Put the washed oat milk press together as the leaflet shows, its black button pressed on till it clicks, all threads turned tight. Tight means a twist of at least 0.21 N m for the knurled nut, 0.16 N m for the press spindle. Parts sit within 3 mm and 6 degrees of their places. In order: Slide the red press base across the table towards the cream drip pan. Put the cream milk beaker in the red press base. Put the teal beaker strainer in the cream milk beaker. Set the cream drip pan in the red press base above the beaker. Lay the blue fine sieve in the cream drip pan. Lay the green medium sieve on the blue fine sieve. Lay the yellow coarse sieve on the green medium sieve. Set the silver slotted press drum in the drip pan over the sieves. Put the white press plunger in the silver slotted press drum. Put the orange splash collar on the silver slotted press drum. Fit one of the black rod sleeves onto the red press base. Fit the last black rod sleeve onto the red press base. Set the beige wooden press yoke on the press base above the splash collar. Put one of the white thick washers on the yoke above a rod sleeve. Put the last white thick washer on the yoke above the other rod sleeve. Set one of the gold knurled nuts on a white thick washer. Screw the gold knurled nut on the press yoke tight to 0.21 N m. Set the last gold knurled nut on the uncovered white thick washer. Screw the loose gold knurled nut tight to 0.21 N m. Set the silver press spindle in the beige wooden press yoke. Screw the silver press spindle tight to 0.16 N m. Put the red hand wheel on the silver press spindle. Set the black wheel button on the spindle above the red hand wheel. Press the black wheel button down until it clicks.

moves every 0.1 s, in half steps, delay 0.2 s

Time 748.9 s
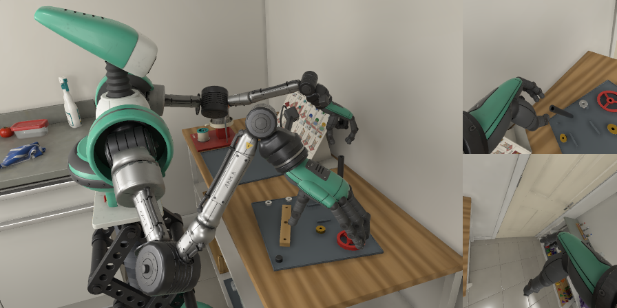C526 R538603384500600500591500459096t515488623i521606624m504606625r487607622l472604602e465622384 L583633530500600500400500493036t515479625i524427626m506428625r490460566l478461560e482603561

hold
hold
hold
L503488505
L503484512e502480510
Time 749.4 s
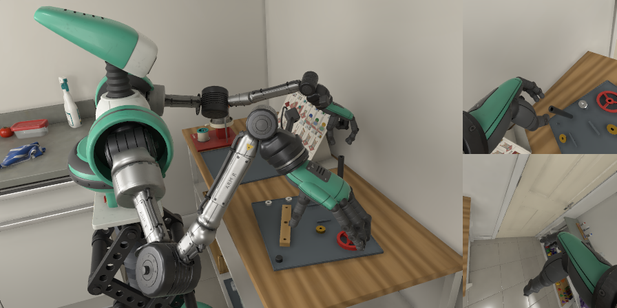C526 R538603383500600500591500459096t515488623i521606624m504606625r487607622l472604602e465622384 L583633530500600500400500493036t515479625i524427626m506428625r490460566l478461560e482603561

L505508511e500490509
L506540504e498508501
L503548497e498516496
L503534497e498510501
hold
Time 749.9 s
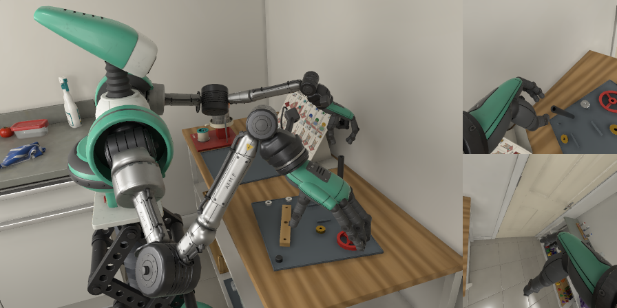C526 R538603383500600500591500459096t515488623i521606624m504606625r487607622l472604602e465622384 L584635532500600500400500493036t515479625i524427626m506428625r490460566l478461560e482601562

L498504501
hold
hold
L500500500
hold
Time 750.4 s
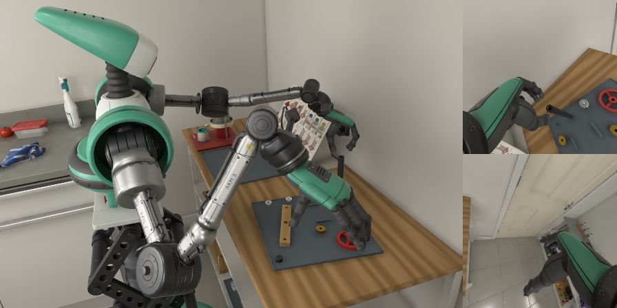C526 R538603383500600500591500459096t515488623i521606624m504606625r487607622l472604602e465622384 L584639531500600500400500494036t515479625i524427626m506428625r490460566l478461560e482603562

L500502500
L499516498502500499500
L498534496
L497544495
L499542498
L500532500
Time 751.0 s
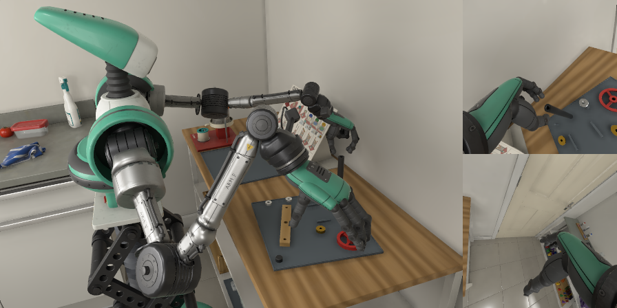C526 R538603383500600500591500459096t515488623i521606624m504606625r487607622l472604602e465622384 L584643531500600500400500493036t515479625i524427626m506428625r490460566l478461560e481604562

L500522500
hold
hold
hold
L499498498t500495500i500506500m500505500
